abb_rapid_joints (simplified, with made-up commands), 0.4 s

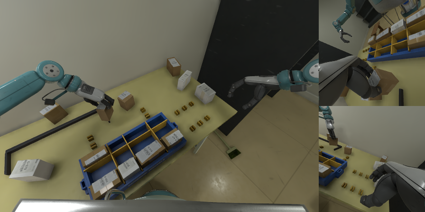R joints 40 64 -31 97 96 -66 -7, 470 -311 217, -19 33 -93, 87 50 0, 56, tips 15 12 124, 21 82 126, 4 82 125. L joints 56 56 -56 91 101 -67 -77, 483 260 152, 21 -2 -98, 9 100 0, 34, tips 15 -20 124, 21 -70 125, 4 -70 125. Torso joints 362. Base. Head 1 52. Camera 125 1 611, 62 1 -79, 2 -100 0
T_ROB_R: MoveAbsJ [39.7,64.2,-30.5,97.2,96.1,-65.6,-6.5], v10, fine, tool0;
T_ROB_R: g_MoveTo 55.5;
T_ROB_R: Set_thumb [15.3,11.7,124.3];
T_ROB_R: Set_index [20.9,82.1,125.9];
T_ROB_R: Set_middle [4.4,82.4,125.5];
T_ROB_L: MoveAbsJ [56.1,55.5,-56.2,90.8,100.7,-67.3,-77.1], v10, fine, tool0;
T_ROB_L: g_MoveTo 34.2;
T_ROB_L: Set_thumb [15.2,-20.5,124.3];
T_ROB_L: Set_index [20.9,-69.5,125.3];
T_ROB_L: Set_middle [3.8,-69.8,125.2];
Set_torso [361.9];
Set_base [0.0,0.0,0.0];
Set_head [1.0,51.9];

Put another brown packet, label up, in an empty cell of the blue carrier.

T_ROB_R: g_MoveTo 56.0;
T_ROB_R: Set_thumb [15.5,11.0,125.0];
T_ROB_R: Set_index [20.9,82.3,125.9];
T_ROB_R: Set_middle [4.4,82.5,125.5];
T_ROB_L: MoveAbsJ [57.0,54.5,-57.4,99.8,105.2,-80.7,-87.3], v300, fine, tool0;
T_ROB_L: g_MoveTo 19.5;
T_ROB_L: Set_thumb [16.0,-31.8,122.3];
T_ROB_L: Set_index [21.3,-62.8,124.5];
T_ROB_L: Set_middle [3.9,-66.1,124.2];
Set_base [-0.1,0.2,0.0];
Set_head [0.8,52.0];
